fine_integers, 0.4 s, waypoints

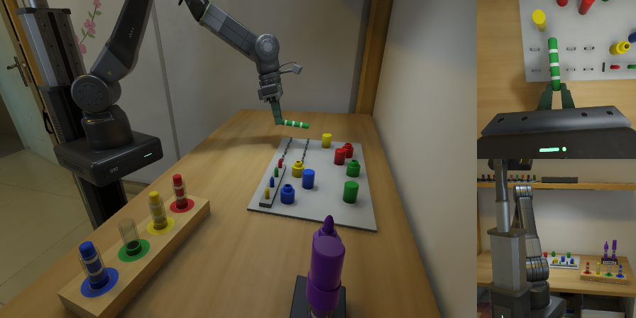R 546 324 105, 22 3 -97, 35 -94 5, 16. Base. Camera 934 -409 370, -55 71 -44, 81 59 -5
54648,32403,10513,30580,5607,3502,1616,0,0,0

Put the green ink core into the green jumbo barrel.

55070,18124,16065,28345,7931,-1487,1032,10,3,2
